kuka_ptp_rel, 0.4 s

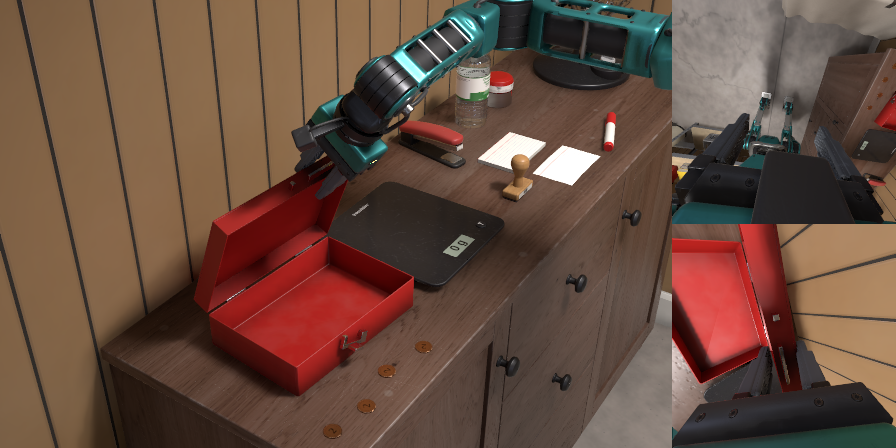R joints 51 92 -50 94 -124 95 6, 348 -658 209, -5 -58 -81, -7 -81 58, 35. L joints 131 6 -100 74 -49 97 -113, 409 -23 407, 0 0 -100, 0 -100 0, 94. Torso joints 202. Camera 1205 24 853, -66 -50 -55, -59 81 -2

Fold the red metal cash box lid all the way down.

R: PTP_REL {A1 -3.12, A2 -3.52, A3 -2.10, A4 10.66, A5 -6.42, A6 5.42, A7 13.22}
R: GRIP(46.4)
